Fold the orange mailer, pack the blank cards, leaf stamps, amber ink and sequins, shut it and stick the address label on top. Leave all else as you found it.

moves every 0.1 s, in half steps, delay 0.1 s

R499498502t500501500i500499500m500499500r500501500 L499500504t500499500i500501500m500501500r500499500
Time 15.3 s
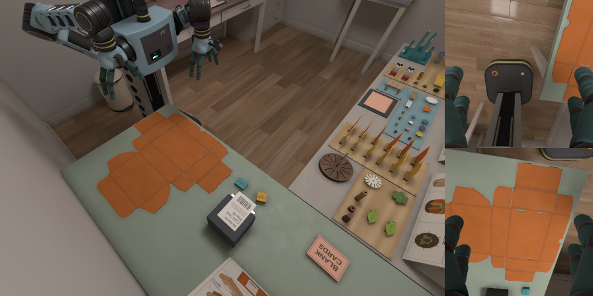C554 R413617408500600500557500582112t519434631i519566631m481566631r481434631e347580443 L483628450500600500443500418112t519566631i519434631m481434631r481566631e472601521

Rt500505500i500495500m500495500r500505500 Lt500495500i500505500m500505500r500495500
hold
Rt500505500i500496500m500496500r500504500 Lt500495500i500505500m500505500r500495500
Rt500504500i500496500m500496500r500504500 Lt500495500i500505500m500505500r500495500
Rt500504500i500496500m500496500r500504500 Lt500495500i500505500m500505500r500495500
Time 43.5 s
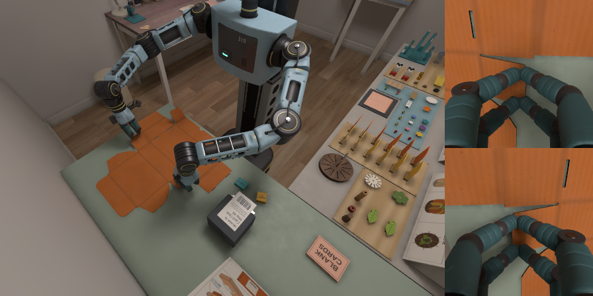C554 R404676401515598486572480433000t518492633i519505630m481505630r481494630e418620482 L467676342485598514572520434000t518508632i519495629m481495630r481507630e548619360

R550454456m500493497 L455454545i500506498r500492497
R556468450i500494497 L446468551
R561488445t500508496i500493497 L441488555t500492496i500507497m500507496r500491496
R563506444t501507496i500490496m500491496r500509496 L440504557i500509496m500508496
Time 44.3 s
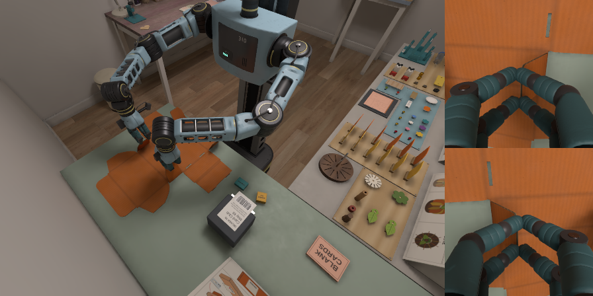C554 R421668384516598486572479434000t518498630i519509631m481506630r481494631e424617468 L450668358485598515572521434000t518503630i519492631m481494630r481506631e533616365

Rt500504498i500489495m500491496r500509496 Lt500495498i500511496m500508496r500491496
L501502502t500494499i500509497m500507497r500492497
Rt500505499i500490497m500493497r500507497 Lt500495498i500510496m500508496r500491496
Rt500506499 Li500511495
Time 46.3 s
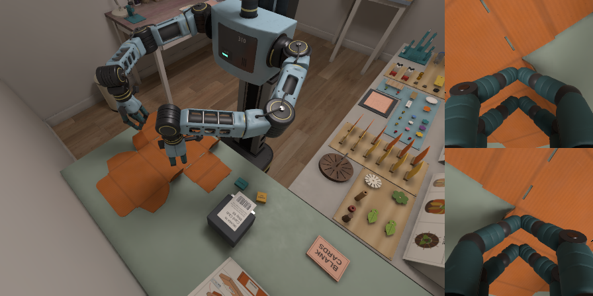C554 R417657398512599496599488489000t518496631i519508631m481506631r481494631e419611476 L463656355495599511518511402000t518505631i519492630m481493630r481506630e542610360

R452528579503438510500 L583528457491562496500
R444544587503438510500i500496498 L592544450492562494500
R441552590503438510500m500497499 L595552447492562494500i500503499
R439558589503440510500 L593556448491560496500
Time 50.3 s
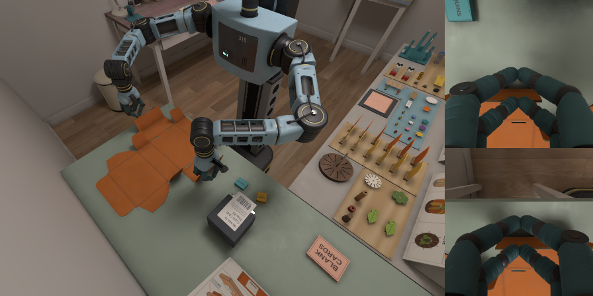C554 R404666423496600503568500574000t518495630i519508630m481506630r481493630e413613497 L489666344504600496432500426000t518505631i519492631m481493630r481506630e563611355

hold
L499502502
R499504502 L502504499
R481510520 L520510484
R459520539 L541520463
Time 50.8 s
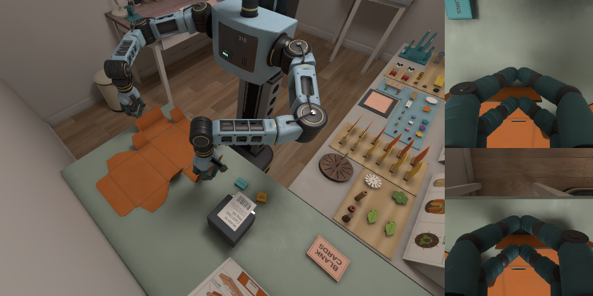C554 R404666423496600503568500574000t518495630i519508630m481506630r481493630e413613497 L488666344503600497432500427000t518505631i519492631m481493630r481506630e563611355

R445538554 L558536450
R444552556 L560550449
R462566540 L544564464
R481568520t500501499 L522568483
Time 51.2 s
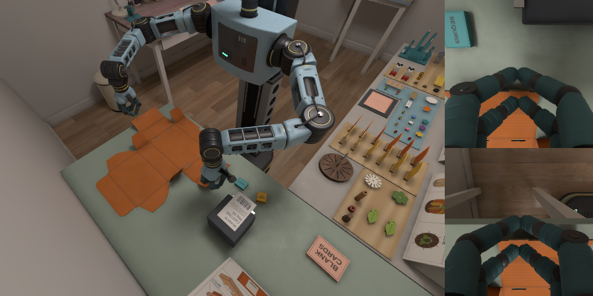C554 R396672430497600503568500574000t518495630i519508630m481507630r481493630e413614503 L496672336503600497432500427000t518505631i519492631m481493630r481506630e570612356

R502550499 L501552502
R514522490 L489522514
R521484486i500497499 L482482518
R525454484e496482487 L481452522
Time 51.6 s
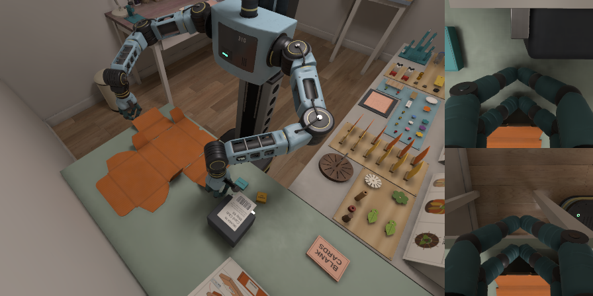C554 R394681431496600503568500574000t518495630i519508630m481507630r481493630e414617504 L498681335504600497432500427000t518505631i519492631m481493630r481506630e570615356

R527432478 L476432526
R533420471 L470422532
R543416460 L459418539
R551416454t500502500 L449418548
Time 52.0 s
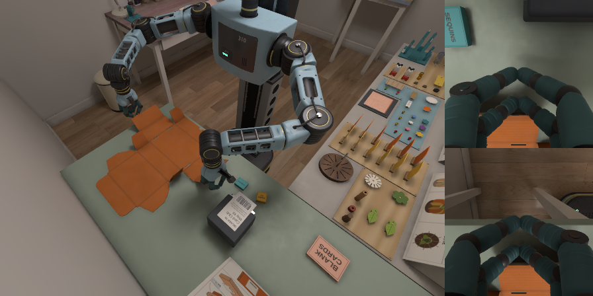C554 R398671428496600503568500574000t518495630i519508630m481507630r481493630e413613502 L494671339503600496432500427000t518505631i519492631m481493630r481506630e568613356

R561426447 L442426557
R568438440 L433438563
R576454434t500502499 L427454569500500500500
R581470428i500496499 L422472575
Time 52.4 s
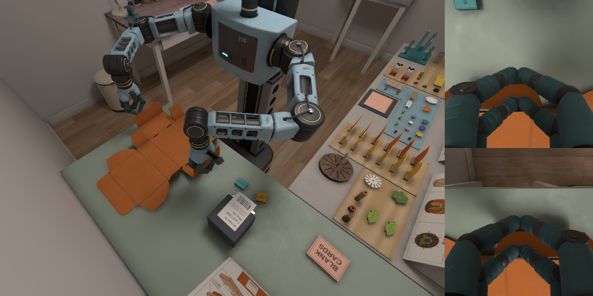C554 R408658418496600503568500574000t518495631i519508630m481507630r481493630e413610493 L484658348504600496432500427000t518505631i519492631m481493630r481506630e558609355

R583492428 L422490575
R571508437 L432508566r500496499
R523516481494500495500 L480516523504500505500
R470518532491500492500 L534520473507500508500
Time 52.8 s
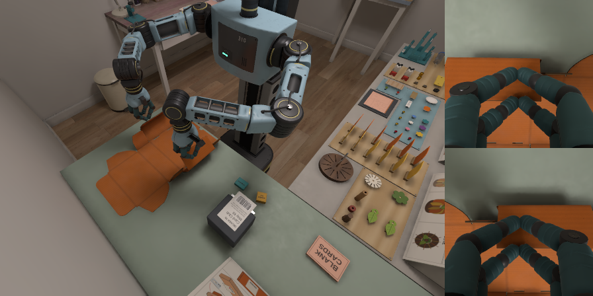C554 R422655406496600504568500574000t518495630i519508631m481506630r481493630e417609480 L470655361504600496432500427000t518505631i519492631m481493630r481506630e544608359

R432528566491500492500 L573530437507500508500
R421544577 L585544427
R423564572 L582564430
R430580566 L573578435
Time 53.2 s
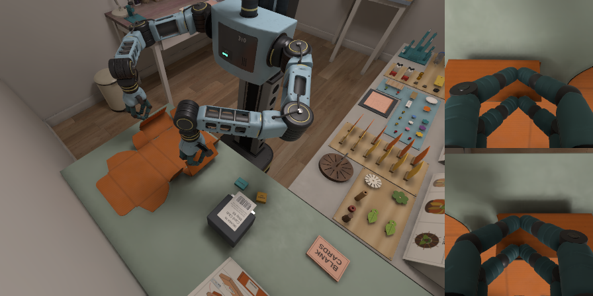C554 R414660413500600499568500574000t518495631i519508631m481506630r481493630e414612490 L478660353500600500432500426000t518505631i519492631m481493630r481506631e555611356

R444588556 L560588447r500497498
R458584541 L543584462
R489562514 L514562490
R519532486 L484532517e478508502
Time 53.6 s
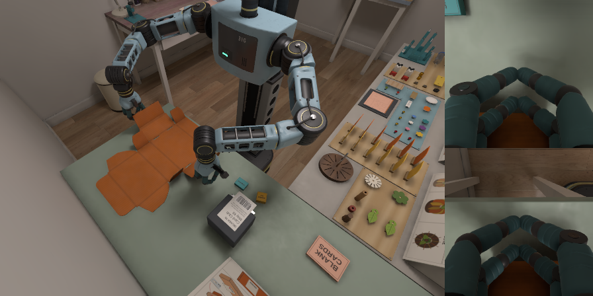C554 R403675423500600500568500574000t518495631i519508631m481506630r481493630e414616500 L489675343500600500432500427000t518505631i519492631m481493630r481506630e565615356

R540504467 L465504535
R546488459 L458486541
R545476462 L458478541
R541472463 L460474541
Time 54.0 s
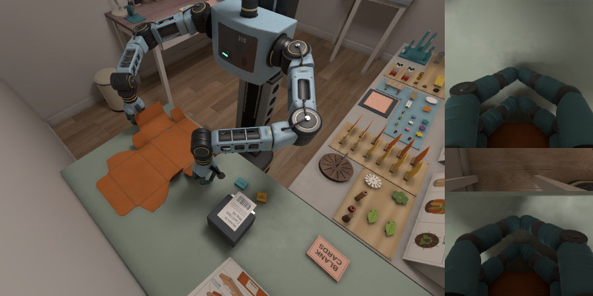C554 R407678419500600500568500574000t518495631i519508631m481506630r481493630e414618496 L485678347500600500432500427000t518505631i519492631m481493630r481506630e561616356

R543472462 L460472541
R546476459 L457474544t500499499
R550478458 L453478545
R550480456 L453482545
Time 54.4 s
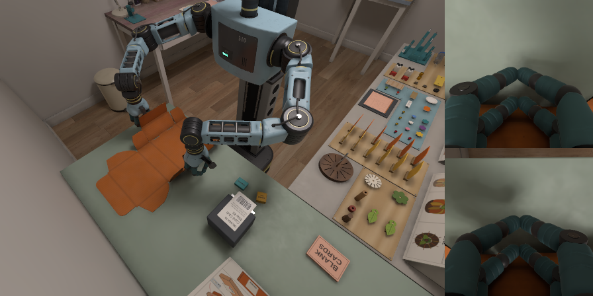C554 R415673413500600500568500573000t518495631i519508631m481506630r481493630e415617489 L478673354500600500432500426000t518505631i519492631m481493630r481506630e554615357

R550490456 L453490545t500498499
R548498459 L457498544
R535504471 L468502534
R523502485 L483502520
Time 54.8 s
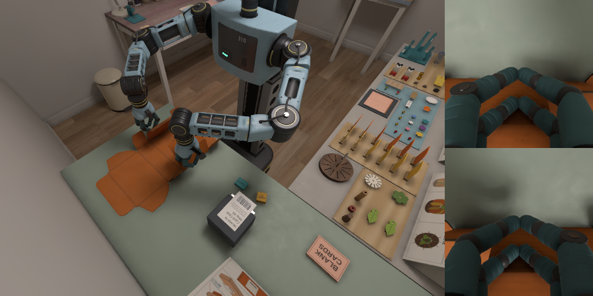C554 R423672405500600500568500573000t518495631i519508631m481506630r481493630e418617481 L469672362500600500432500427000t518506630i519492630m481493630r481506630e546615359

R509500495
hold
L501500502
hold
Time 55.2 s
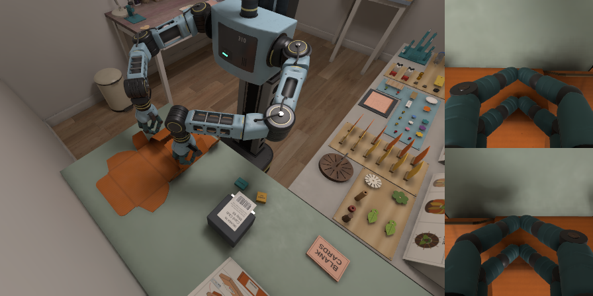C554 R426672402500600500568500574000t518495631i519508631m481506630r481493630e419618479 L467672364500600500432500427000t518506630i519492630m481493630r481506630e543616360

Rr500503499
hold
R491496511 L510496493
R461486538 L540484465t500497499
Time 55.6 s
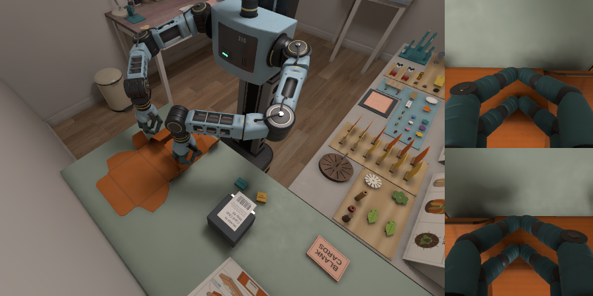C554 R426672402500600500568500574000t518495631i519508631m481506630r481493630e419618479 L467672364500600500432500427000t518506630i519492630m481493630r481506630e543616360

R433470563 L568470440
R419448578 L583452428
R427424571 L578432433
R451400552 L557406452
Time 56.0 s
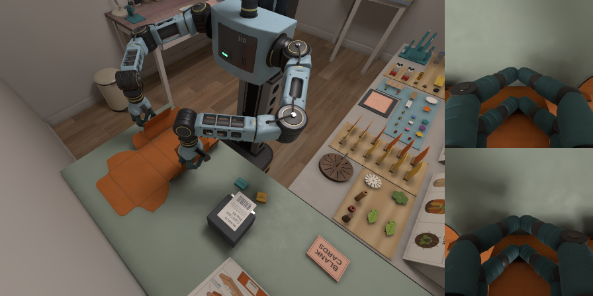C554 R416667411500600499568501574000t518495631i519508631m481506630r481493630e415615488 L476668356500600500432499427000t518505630i519492630m481493630r481506630e553613357

R479390527501506498500e491452511 L536392479500506500500
R508406506502524493500 L520402511501522498500
R528430496502544487500 L513424536501538498500
R541452490502558485500 L509450554501554498500t500498499
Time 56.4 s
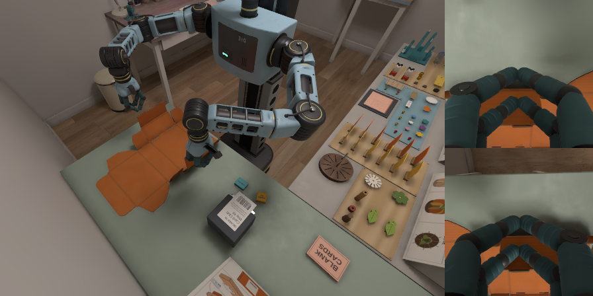C554 R410650418501600499571500570000t518495631i519508631m481506630r481493630e413608494 L484651350499600500429499429000t518505630i519492630m481493630r481506630e560607355

R546466487501564483500 L508464564502562499500
R550474485501568481500 L508474571504568499500
R551482483503568480500 L509478572504568499500
R550490479501568481500 L508486571504568499500
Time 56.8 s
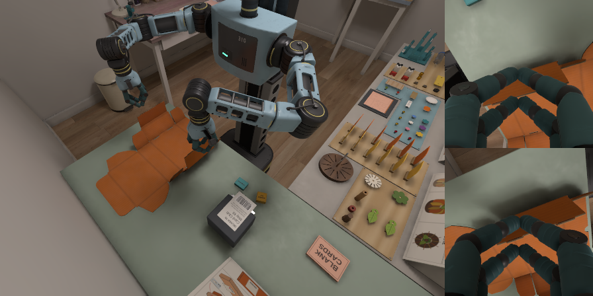C554 R418643415511599498592491539000t518495631i519508631m481506630r481493630e413607491 L485643360500600501409500459000t518505630i519492630m481493630r481506630e560605355

R550508471501566481500r500504499 L507498573504566499500
R554538455501566481500 L507522588504562499500
R556568442501564481500i500497498 L507544602504556499500
R555588432501562481500 L507564608504552501500
